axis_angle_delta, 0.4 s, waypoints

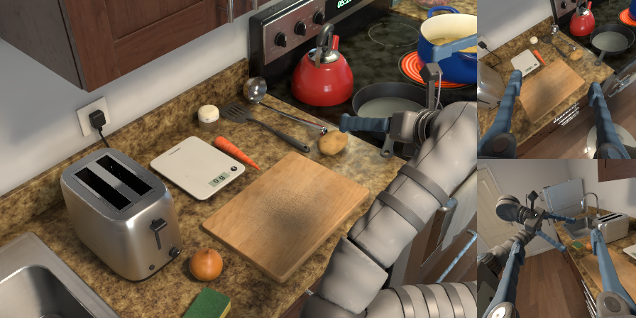R 341 -52 437, 32 94 -7, 94 -33 -10, 124. L 428 114 356, 69 -45 -57, -69 -64 -34, 124. Camera 138 899 981, 47 -59 -65, -80 -59 -4

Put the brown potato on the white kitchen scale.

right position: 0.0 0.0 0.0; rotation: 0.46 -0.05 0.89 0.1
left position: 11.6 -8.1 -9.6; rotation: -0.38 0.34 0.86 16.1
